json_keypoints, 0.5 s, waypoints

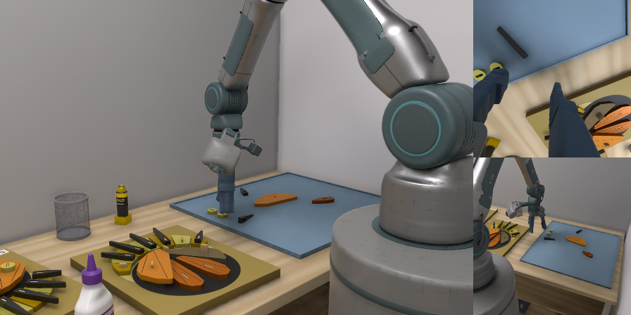R 494 130 71, -11 5 -99, -92 38 12, 72. Base. Camera -544 663 472, 86 -46 -24, -47 -88 0
{"arm": {"points": [506.6, 123.3, 189.7, 535.7, 112.3, 65.1, 451.9, 147.4, 76.0]}, "base": [0.0, 0.0, 0.000]}

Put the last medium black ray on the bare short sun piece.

{"arm": {"points": [575.6, 49.3, 150.8, 594.6, 23.9, 26.3, 542.0, 98.0, 36.8]}, "base": [0.1, 0.0, 0.000]}
